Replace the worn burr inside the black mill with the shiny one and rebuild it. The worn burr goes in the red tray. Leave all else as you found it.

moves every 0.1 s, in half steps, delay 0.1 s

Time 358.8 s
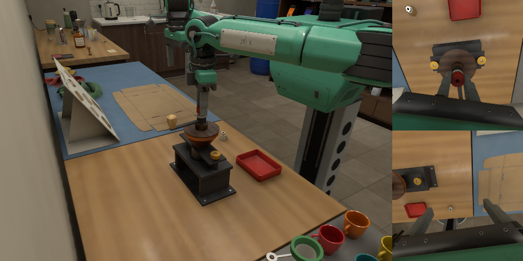C529 R487569482500600500445500583110e484536573 L506584426500600500542500409027e585530377

L503498497500388500500
L503498497500388500500e502480506
L503498497501386502500
L503498497501386502500e501478508
L503498497500388500500
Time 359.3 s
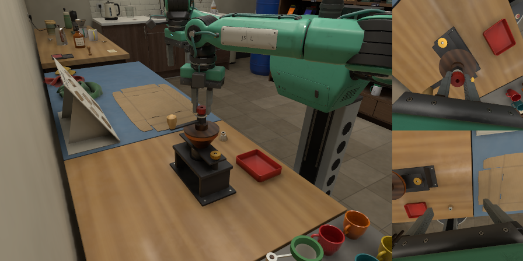C529 R487569482500600500445500583110e484536573 L506584426500600500600500492027e586524379

L503498497501388502500e501480508
L506498498501386502500
L506498498500388500500e503480507
R504498498 L506498498501388502500
L506498498501388502500e501476513
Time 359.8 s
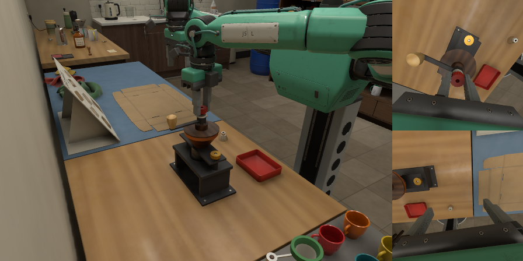C529 R486569482500600500445500583110e484536573 L506584426500600500556500583027e587519381

L506498498500388500500
L506498498500388500500e500474515
L506498498501388502500
L506498498500388500500e500472517
L506498498500388500500
